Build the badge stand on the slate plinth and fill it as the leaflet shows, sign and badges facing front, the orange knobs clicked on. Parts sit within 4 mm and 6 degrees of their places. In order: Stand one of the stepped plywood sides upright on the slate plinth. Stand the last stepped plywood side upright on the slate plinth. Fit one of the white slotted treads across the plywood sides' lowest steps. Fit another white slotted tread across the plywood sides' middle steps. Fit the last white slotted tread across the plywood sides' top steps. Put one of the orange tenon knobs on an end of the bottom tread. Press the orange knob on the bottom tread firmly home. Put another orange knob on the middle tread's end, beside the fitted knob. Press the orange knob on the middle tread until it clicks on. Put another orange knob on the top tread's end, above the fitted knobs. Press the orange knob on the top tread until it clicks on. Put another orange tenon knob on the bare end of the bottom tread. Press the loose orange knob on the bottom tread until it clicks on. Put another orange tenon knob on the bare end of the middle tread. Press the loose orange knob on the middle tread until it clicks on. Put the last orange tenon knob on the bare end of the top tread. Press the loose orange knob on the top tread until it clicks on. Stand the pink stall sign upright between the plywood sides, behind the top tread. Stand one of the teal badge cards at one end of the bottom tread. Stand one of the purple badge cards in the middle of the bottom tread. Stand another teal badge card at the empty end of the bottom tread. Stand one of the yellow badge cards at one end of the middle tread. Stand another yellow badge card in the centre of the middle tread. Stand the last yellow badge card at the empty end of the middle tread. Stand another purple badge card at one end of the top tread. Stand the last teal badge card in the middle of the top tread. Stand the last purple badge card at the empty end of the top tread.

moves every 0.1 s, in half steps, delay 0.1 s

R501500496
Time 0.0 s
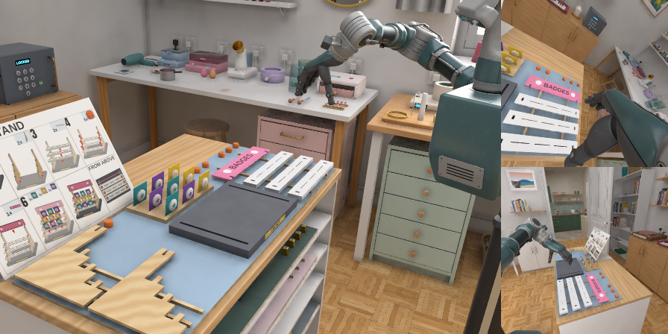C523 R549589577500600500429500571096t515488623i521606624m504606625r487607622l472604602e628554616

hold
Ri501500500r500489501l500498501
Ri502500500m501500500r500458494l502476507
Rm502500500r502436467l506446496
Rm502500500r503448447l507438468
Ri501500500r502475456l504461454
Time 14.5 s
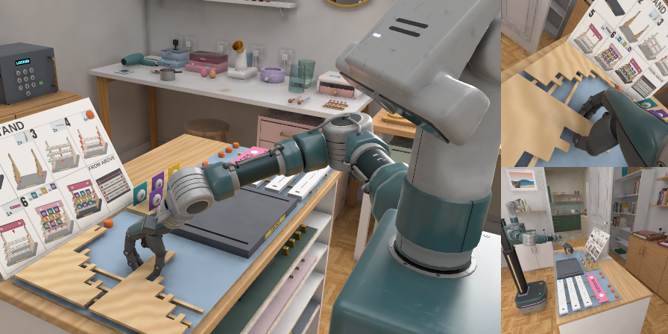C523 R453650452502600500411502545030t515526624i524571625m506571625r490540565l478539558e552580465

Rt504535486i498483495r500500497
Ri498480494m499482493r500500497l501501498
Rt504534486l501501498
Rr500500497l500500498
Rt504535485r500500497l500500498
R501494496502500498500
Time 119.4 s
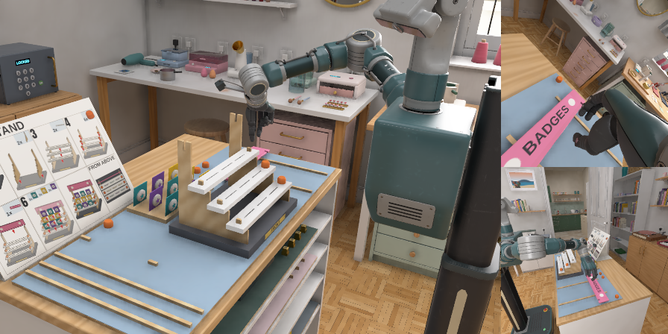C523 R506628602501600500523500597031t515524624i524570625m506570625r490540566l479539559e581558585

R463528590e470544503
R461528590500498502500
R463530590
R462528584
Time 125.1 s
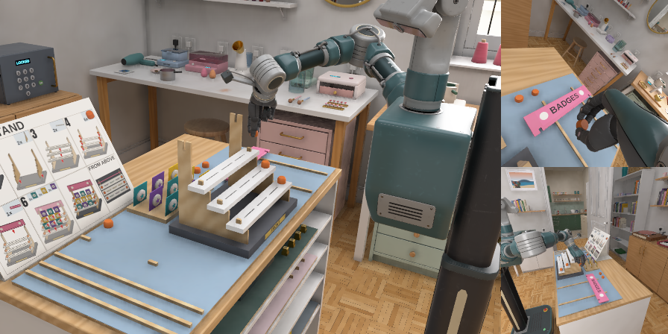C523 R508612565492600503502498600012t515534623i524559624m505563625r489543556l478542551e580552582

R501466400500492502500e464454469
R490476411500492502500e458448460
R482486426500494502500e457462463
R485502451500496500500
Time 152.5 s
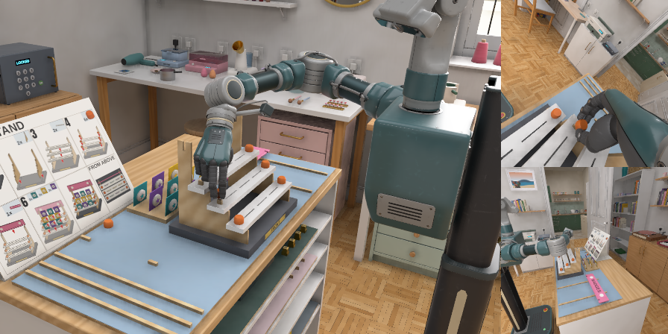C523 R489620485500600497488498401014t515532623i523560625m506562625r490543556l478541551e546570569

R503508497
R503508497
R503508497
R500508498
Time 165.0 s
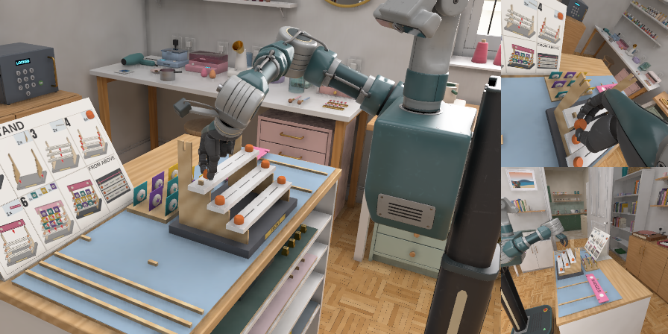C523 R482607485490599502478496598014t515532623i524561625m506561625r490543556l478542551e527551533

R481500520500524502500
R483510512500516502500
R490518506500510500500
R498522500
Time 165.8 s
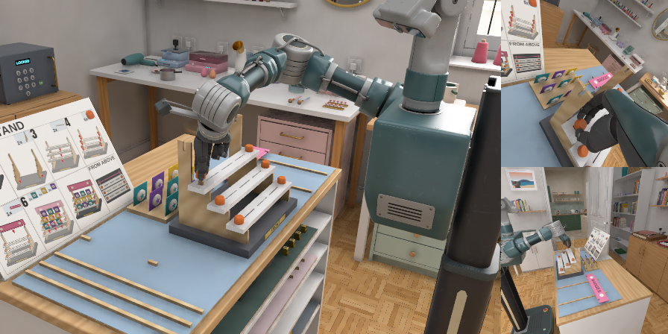C523 R478611490490599503495497600014t515532623i524561625m506561625r490543556l478542551e526555533

hold
R500500498
R502504498t503523491i497486494
R502508498
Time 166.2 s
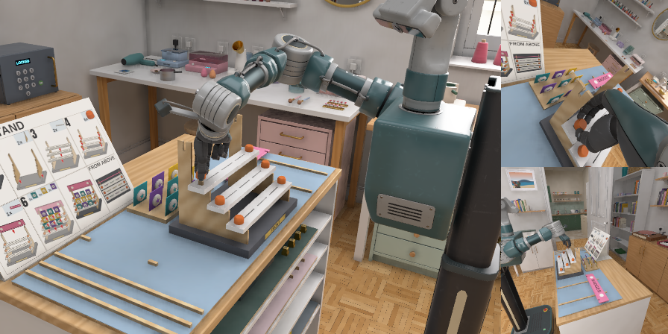C523 R478612490490599503495497600014t515532623i524561625m506561625r490543556l478542551e526555533

R502510498
R502510498t503525490
R502510498t503526489i497485494m499487494
R502510498t504527489i497484494
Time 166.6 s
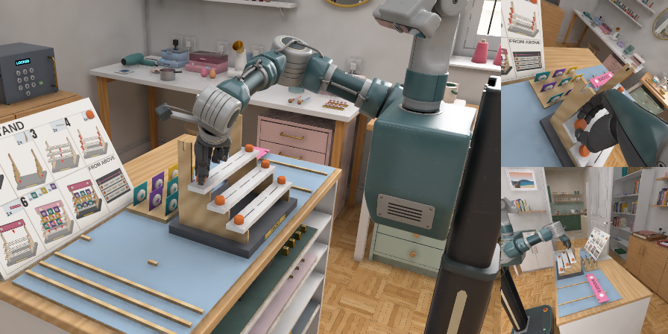C523 R478614490490599503495497600014t515532623i524561625m506561625r490543556l478542551e525556533

R502508498
R502504498
R502502498t503527489
hold
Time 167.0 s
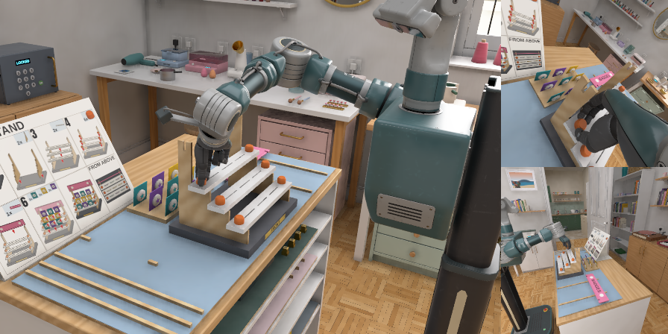C523 R478615490490599503495497600014t516532623i523562625m506561625r490543556l478542551e525557533

hold
Rt501514495i499492497m500493497
Rt501500500i500499500m500499500
Rt500499500i500501500m500501500
Rt500499500i500502500m500502500
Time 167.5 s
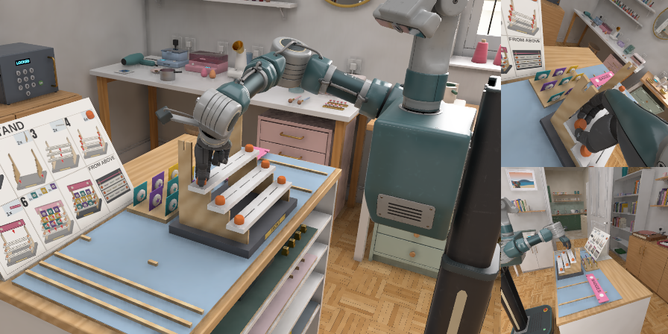C523 R478615490490599503495497600016t517531624i524563625m506561625r490543556l478542551e525557533

Rt499499500i499502500m500503500
Rt499498500i500502500m500503500
R500500498t499494500i500506500m500508500r500498504l500498503
Rm500506500l500499503
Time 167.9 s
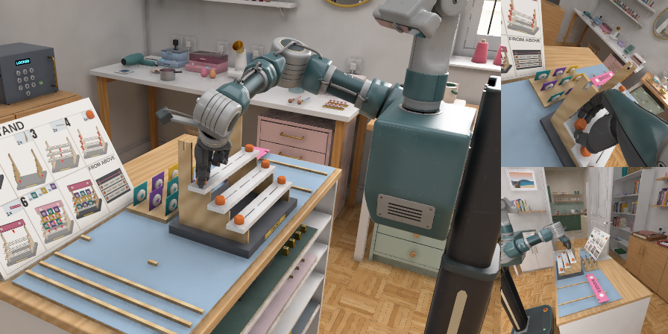C523 R478615490490599503495497600021t516529624i524565625m506564625r490543556l478542551e525557533

Ri500503500r500498507l501498506
Rr500500504l501499503
R502494498m501500500r500500504
R504484499r500500502l500500502
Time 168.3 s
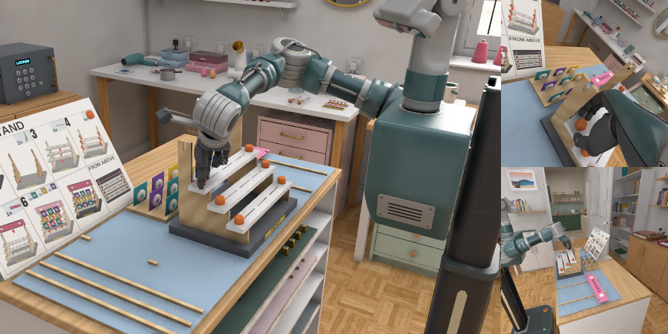C523 R478615490490599503495497600030t515524624i524569625m506570625r490541562l479540556e525557533

R503474503t500500501r500500502e507482504
R500472510r500500502e510480509
R497480520l500500502
R498490528r500499501e512488519
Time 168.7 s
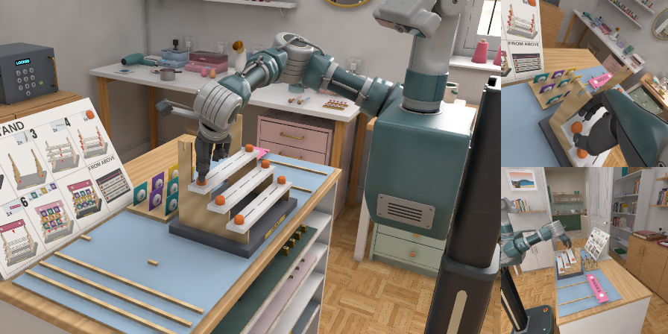C523 R478610491490599503495497600031t515524625i524569625m507569625r490541565l478540558e527554535

R499500524r500499501e513484515
R502506511l501499501e509484506
R502510500e504488499
R500512498500500500500e501490494
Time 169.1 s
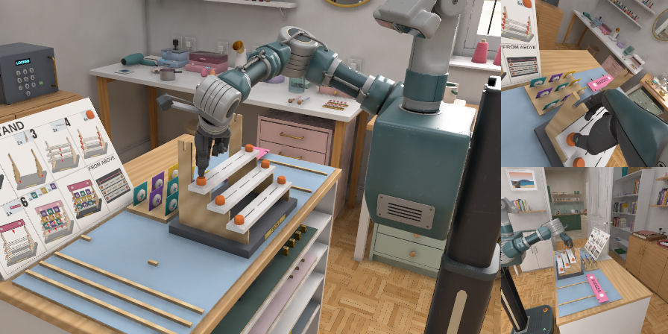C523 R478611496490599503495497600030t515524625i524569625m507569625r490540566l479539560e529550536

R500514498e501492494
R502516498e501492494
R500516498e499496494
hold
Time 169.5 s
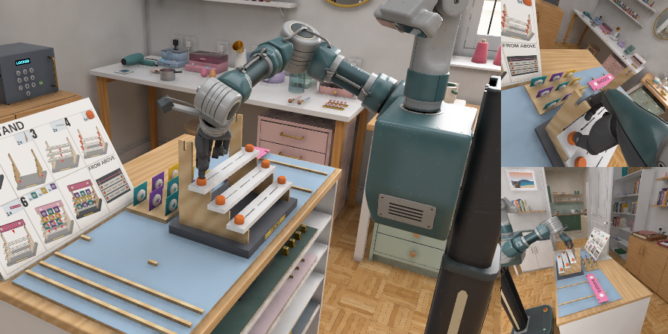C523 R478612496489599502495497600028t515526624i524569625m507569625r490540566l479539560e530547535

Rt500496500
hold
Rt501495501
R500508498
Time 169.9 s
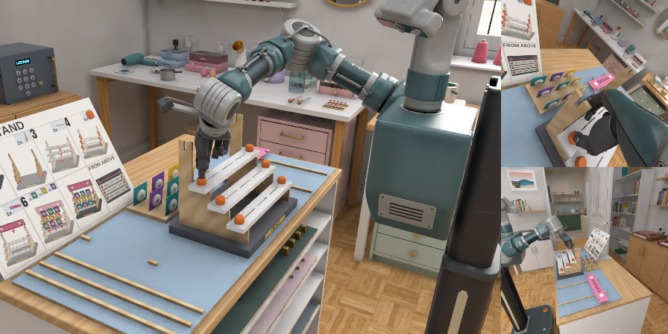C523 R478612496490599502495498600029t514526623i524569625m507569625r490540566l479539560e530547535

R502498498
R502490498t501496501
R503482497
R504476499502498500500t500501500
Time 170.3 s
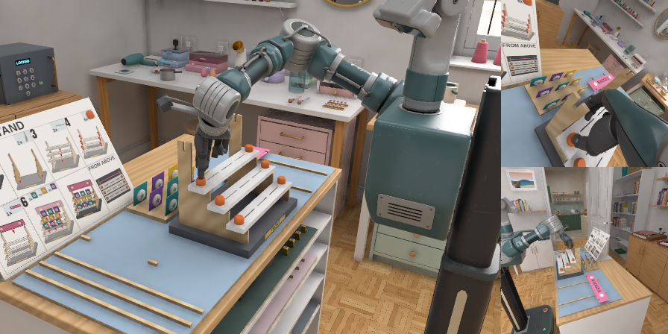C523 R478611496490600502495497600033t515521625i524569625m507569625r490540566l479539560e530546535

R509476506500496500500t500502500e513476505
R514482520500492500500t499503500e525466516
R516490537500486498500e532472532
R518498557500482498500e537486554
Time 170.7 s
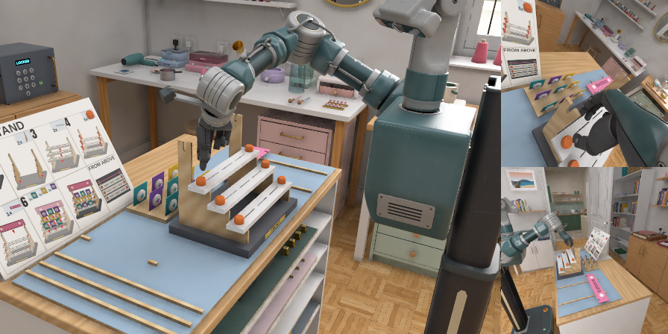C523 R480607499490600502490497599031t515523625i524569625m507569625r490540566l479539560e535541539

R515500575500478498500e545496572
R513500579500476498500e547500572
R511500570500480498500
R509502551502486498500
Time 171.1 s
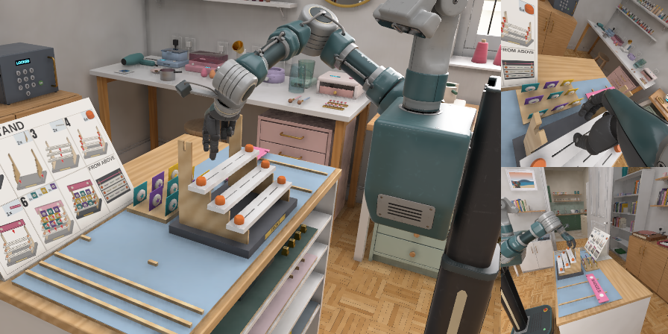C523 R482607515492600500474497597030t515524625i524569625m507569625r490540566l479539560e545540554

R507504530502492498500
R503502513
R502500502500500500500
hold
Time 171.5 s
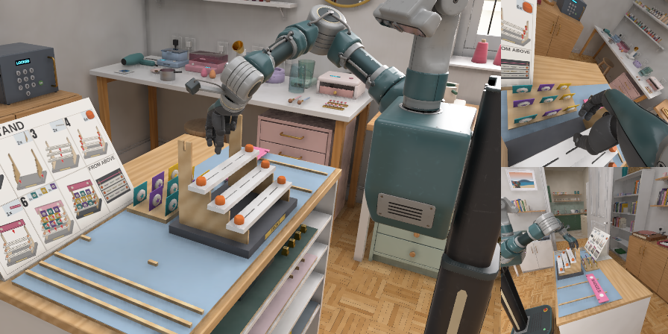C523 R484607521493600501469497595030t515524625i524569625m507569625r490540566l479539560e548541558

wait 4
R498500498
hold
hold
hold
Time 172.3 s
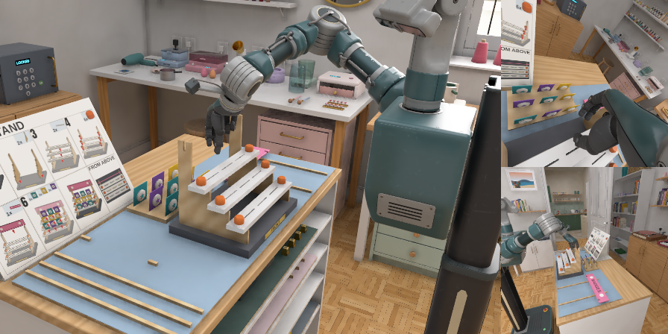C523 R483607521493600501469497595030t515524625i524569625m507569625r490540566l479539560e548541558

R501496496
R501488496e500490498
R501478496e500476500
R501466496e500466500
R500458498e500462500
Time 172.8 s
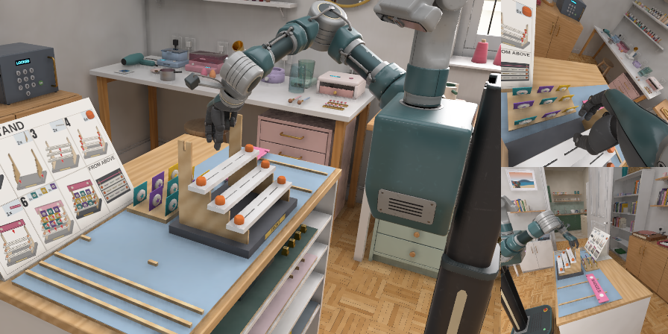C523 R483603521493600501469497595030t515524625i524569625m507569625r490540566l479539560e548536557

R500450498e502460500
R502452498e502460502
R503456497e500460502
R501458496e498460500
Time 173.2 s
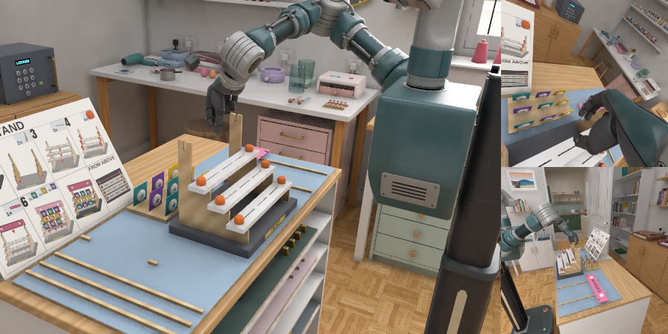C523 R483592521493600501469497595030t515524625i524569625m507569625r490540566l479539560e548527557

R501458496e498460500
R501458496e500460500
R501460496e500462500
R500464498e500464502
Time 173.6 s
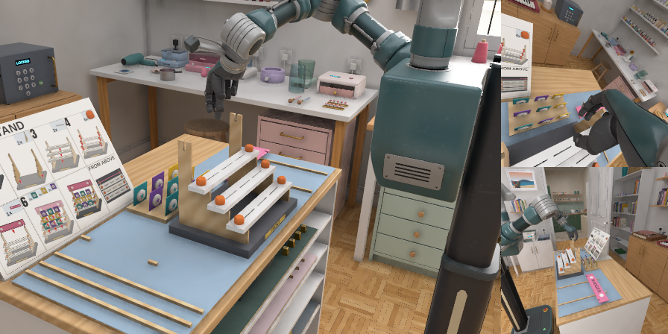C523 R483583521493600501469497595030t515524625i524569625m507569625r490540566l479539560e548518557

R500462498e500462502
R501458496e500460502
R501458496e500460500
R501460496e500462500
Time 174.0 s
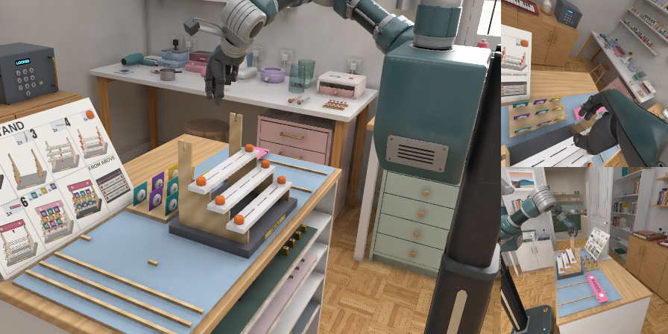C523 R483575521493600500469497595030t515524625i524569625m507569625r490540566l479539560e548509557

R503462497e500464502
R503460497e500462502
R500460498e500462502
R500460498e498462502
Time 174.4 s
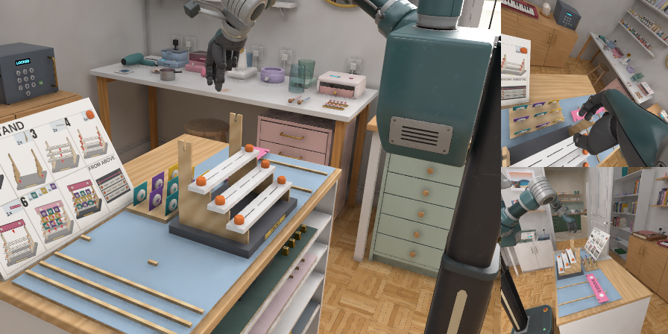C523 R483566521493600501469497595030t515524625i524569625m507569625r490540566l479539560e548500557

R501464496e498462502
R501470496e496464501
R501482496e498478502
hold
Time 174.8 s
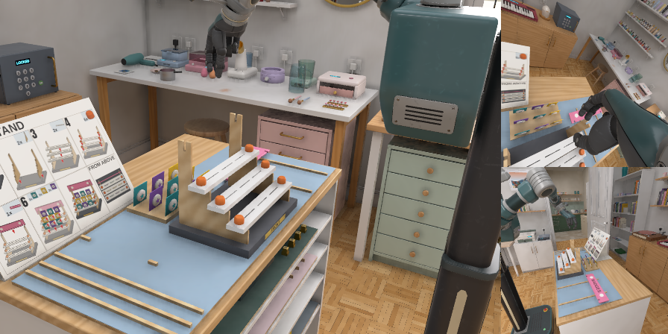C523 R483560521493600500469497595030t515524625i524569625m507569625r490540566l479539560e548493557

hold
hold
hold
hold
R503498505500498500500
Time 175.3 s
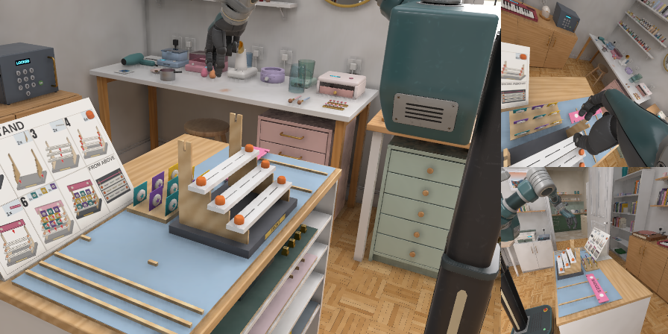C523 R483560521493600500469497595030t515524625i524569625m507569625r490540566l479539560e548493557

R505500515500496500500t500497500i500503500m500503500
R509514531500492500500t500492500i500509500m500508500
R514528546500486498500t500486500i500514500m500514500
R517542561500482498500t500483500i500517500m500517500
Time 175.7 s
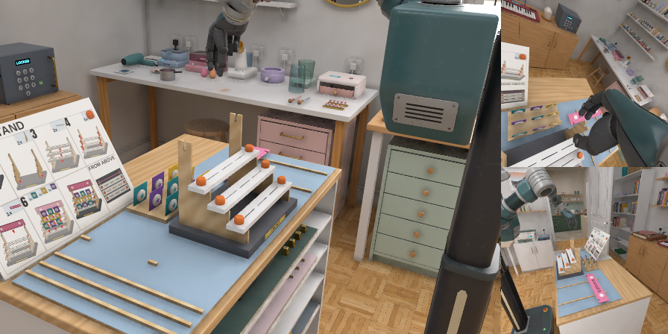C523 R485562527493600500465498594040t515519625i524575625m507575625r490540566l479539560e553496564

R518552572500480498500t500482500i500517500m500517500e551532557
R521558577500480498500e557534556
R521556577500480498500e560538553
R521558577500478498500e563542549
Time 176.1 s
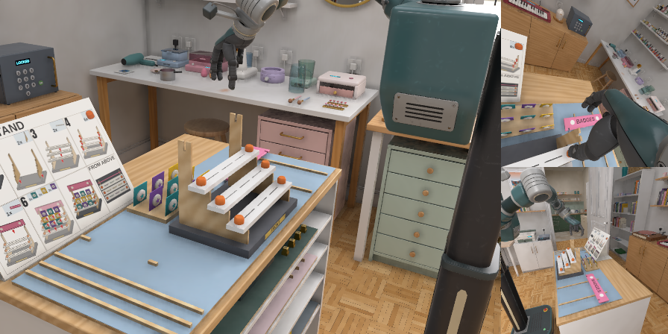C523 R488574543495600499451499587078t515500625i524594625m507593625r490540566l479539560e565503576

R519560576500478498500e563544545
R518564574502480498500e560544541
R517568570502480498500e554544533
R515570567500478498500
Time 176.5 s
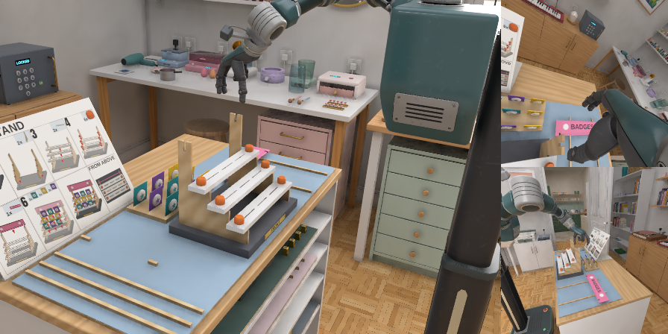C523 R492588560497600499438499578080t515499625i524594625m507594625r490540566l479539560e577512584

R516572565500478498500e549558526
R516574565502480500500e548562523
R514576563502480500500e543560518
R513578558500480500500e534554512
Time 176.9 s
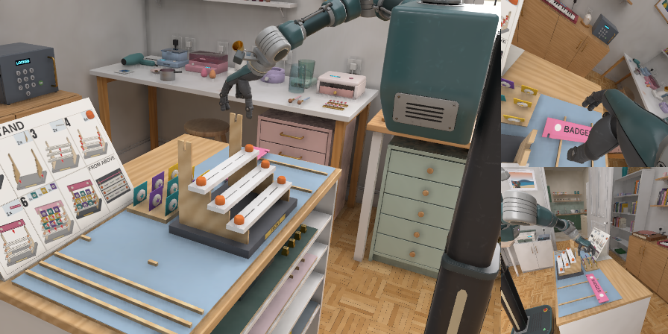C523 R495604575499600498426500567080t515499625i524594625m507594625r490540566l479539560e587525589

R513580558500482498500
R513578558502482498500
R512578556502480500500
R513580552500480500500e508546500
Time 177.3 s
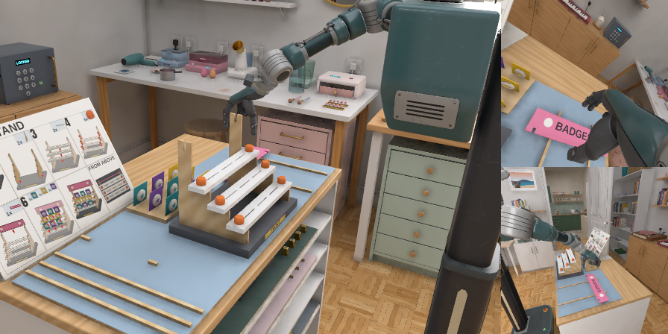C523 R498622588501600499417501555080t515499625i524594625m507594625r490540566l479539560e590533590

R512580546500484500500e494546499
R509574531502490500500
R501560515502494500500
R502542502
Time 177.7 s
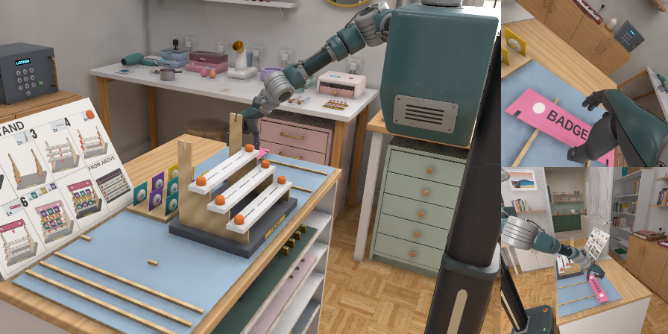C523 R500639597501600499411501546080t515499625i524594625m507594625r490540566l479539560e588542589

R501526496
R502510498
R502502498
hold
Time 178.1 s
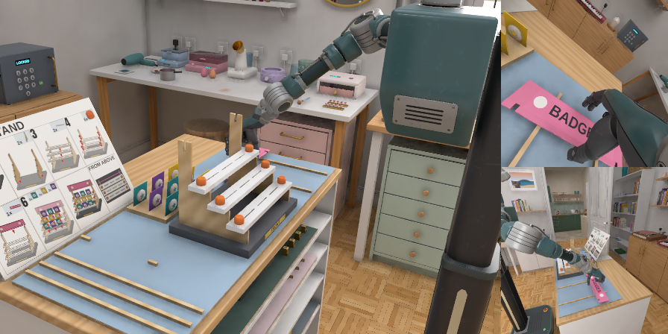C523 R500644598501600499411501545080t515499625i524594625m507594625r490540566l479539560e587544589

hold
R501504496
R500510498
R502518498
R502522498t500501500i500497500m500497500
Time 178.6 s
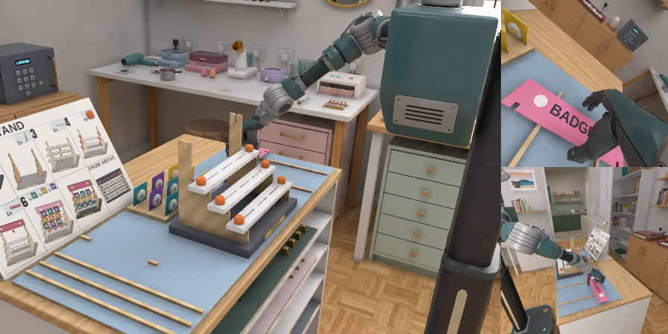C523 R500646598501600499411501545080t515499625i524594625m507594625r490540566l479539560e586546589

R500520498t500503500i500498500m500498500l500500499
R498512498500502500500t501516501i499492501m499492500r500501498l500501498
Rt500503500i500499500m500499500r500501500l500501500
R503500497t500509500i500494500m500494500r500500499l500500499
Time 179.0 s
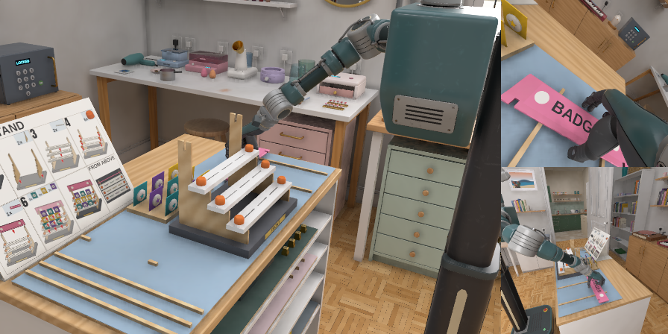C523 R500650598501600499411502546067t515507625i523589626m506589625r490540565l479539559e585548588

Rt500494499i500502499m500503500r500500501l500500501
Rt500501499i500497500m500495500
Rt500505499i500495500m500495500r500500501
Rt500509500i500495500m500495500
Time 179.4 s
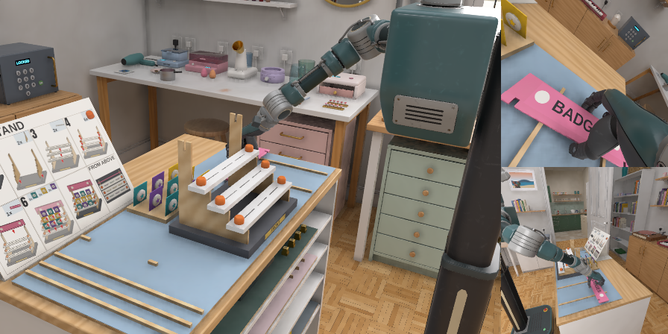C523 R500650598501600499411502546066t515507624i523588625m506587625r490541566l479539559e586548588

Rt500499500i500495500m500499500
Rt500507500i500497500m500496500
Rt501523497i499490499m500489498r500500497l500500498
Rt503538492i499484498m499483496
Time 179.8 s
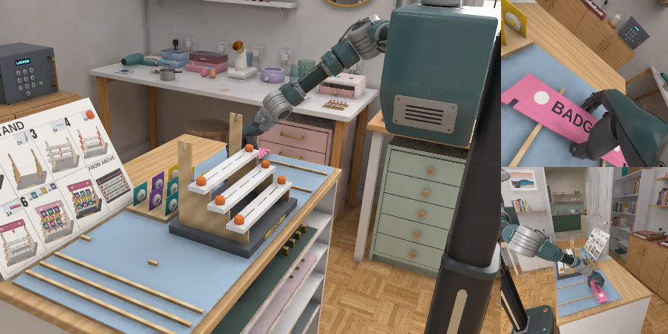C523 R500650598501600499411502546061t515509624i524584625m506585625r490540566l479539560e586548588

Rt503540490i499481497m499481495r500500497l501500497
Rt503540490i499479497m499479495r500500497
Rr500500497l501501498
Rr500500497l500500498
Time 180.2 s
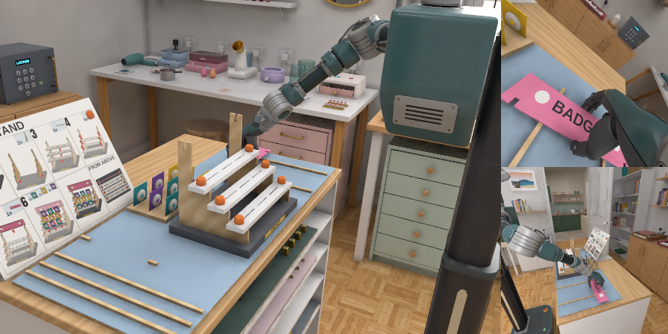C523 R500650598501600499411502546058t515511624i524584625m506584625r490540562l479540557e586548588

Rt503537491i498481498m500481496r500500497l500500498
Rt502533493i499483498m500483496l500500498
R500492498t502529495i499486499m500485497r500501497l500501498
R500484498t502527495m500486497l500501498
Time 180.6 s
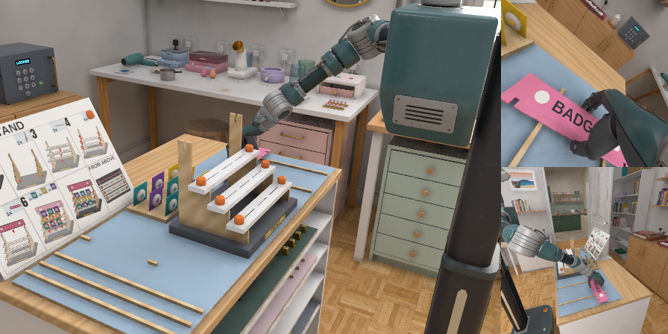C523 R500650598501600499411502546058t515511624i524584625m506584625r490540559l479540554e586548588

R501466496502500500500t502526496i499487499m500487498l500501498
R498446489503500503500t501525496r499501499l500501498
R493426478506500510500t501526496m499486498r499501499e527472508
R490414465510500519500t502529495i499485499m499485497
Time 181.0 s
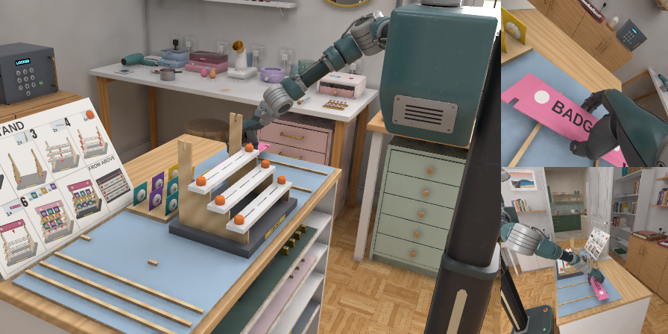C523 R499641597499600501411499546058t515511624i524584625m507584625r490542557l478541551e590543590

R485408451513502525500t502532493i499483498m499483496r500501499
R482408446516502530500t502535492m500482496
R480410444517502533500i498482498r500501499
R480414444517502533500e516502500
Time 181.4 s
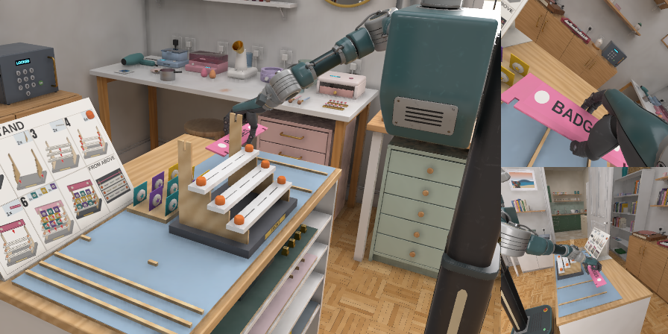C523 R495621588479597511414476546058t515511624i524584625m507584625r490542556l478542551e599543590

R478414444517502533500m499482496
R480414444517500533500t503534493i499483498m499483496
R484418443517500533500t503532493i499484498
R487418442517500535500t502531494m500484497
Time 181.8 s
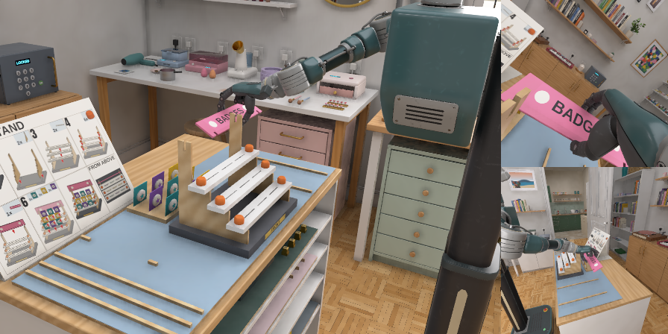C523 R490602576456587524424451542058t515511624i523584625m506584625r490543556l478542551e600544590

R487422440517498535500t502530494i499485499e484508498
R490428438519498533500m500485497e474506498
R491438434519498533500t502529495i499486499
R491452430517500533500
